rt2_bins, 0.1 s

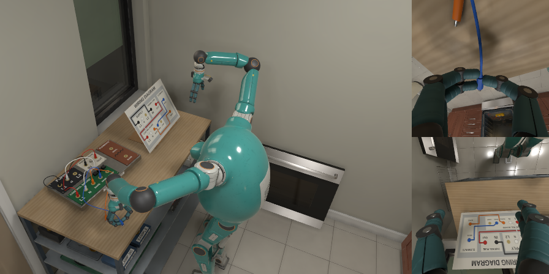R 319 -354 330, 0 0 -100, 0 100 0, 126, tips 0 -75 146, 12 74 147, -12 74 147. L 362 431 44, -16 18 -97, -52 -85 -7, 4, tips 0 11 129, 12 -9 129, -12 -11 130. Base. Camera -281 1179 1386, 25 -72 -64, -92 -38 7

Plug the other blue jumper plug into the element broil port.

0 128 128 128 128 128 128 0 128 128 128 128 128 128 128 128 128 132 113 142 128 129 141 255 128 127 127 128 129 127 128 129 127 128 128 128
